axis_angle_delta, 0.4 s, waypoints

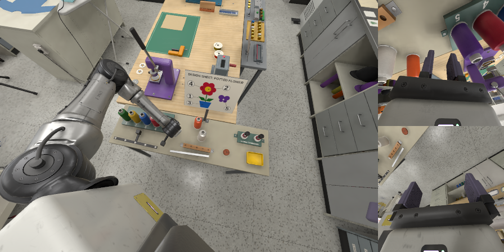R 384 -347 603, 0 0 -100, 0 -100 0, 94. L 354 285 144, 22 27 -94, 2 96 28, 30. Base. Head 39 69. Camera 203 35 894, 28 23 -93, 63 -77 0

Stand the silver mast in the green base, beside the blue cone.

right position: 0.0 0.0 0.0
left position: -1.2 -6.2 -2.6; rotation: 0.20 0.79 -0.59 26.0
base: 0.0 0.0 0.0
